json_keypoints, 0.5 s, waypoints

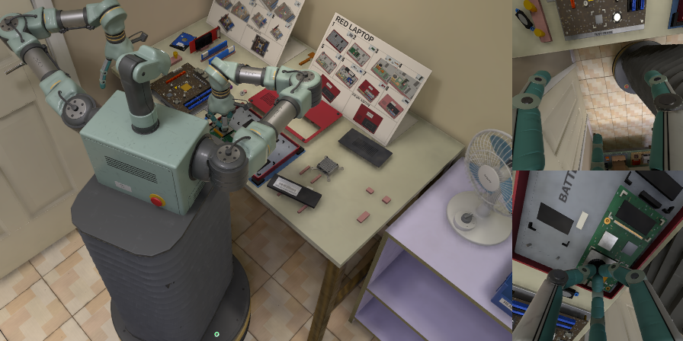R 399 -13 844, -1 -1 -100, -92 39 0, 5, tips 0 -11 146, 9 5 145, -9 5 145. L 348 315 990, 0 0 -100, 0 -100 0, 142, tips 0 82 147, 71 -41 147, -71 -41 147. Base. Camera -662 -587 2136, 57 24 -79, 40 -91 1
{"right": {"points": [399.8, -11.9, 964.3, 410.8, -18.0, 844.3, 387.3, -8.1, 844.3], "thumb": [0.0, -11.3, 145.9], "index": [9.2, 5.1, 145.1], "middle": [-9.0, 5.2, 145.1]}, "left": {"points": [347.7, 315.4, 1109.8, 347.6, 234.3, 989.8, 347.4, 396.4, 989.8], "thumb": [0.0, 82.0, 146.6], "index": [71.1, -41.1, 146.5], "middle": [-71.1, -41.1, 146.5]}, "base": [0.0, 0.0, 0.000]}

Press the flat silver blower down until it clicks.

{"right": {"points": [399.3, -13.5, 964.9, 413.5, -19.8, 844.9, 385.9, -8.1, 844.8], "thumb": [0.0, -13.2, 146.8], "index": [11.3, 6.4, 146.8], "middle": [-11.0, 6.2, 147.0]}, "left": {"points": [347.9, 315.4, 1109.7, 347.7, 234.3, 989.8, 347.6, 396.4, 989.7]}, "base": [-0.1, 0.0, 0.000]}
